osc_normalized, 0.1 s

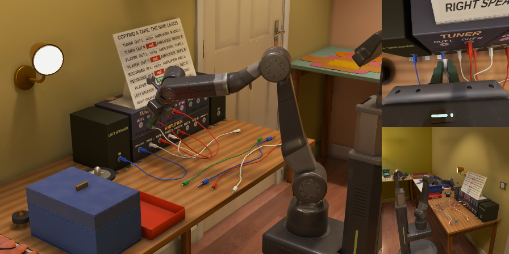R 630 172 957, 50 0 -87, 1 -100 0, 11. Base. Camera -775 1728 1738, 58 -74 -35, -79 -62 -1

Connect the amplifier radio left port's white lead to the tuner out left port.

[0.000, 0.000, 0.000, 0.000, 0.000, 0.000, 1.00, 0.000, 0.000, 0.000]
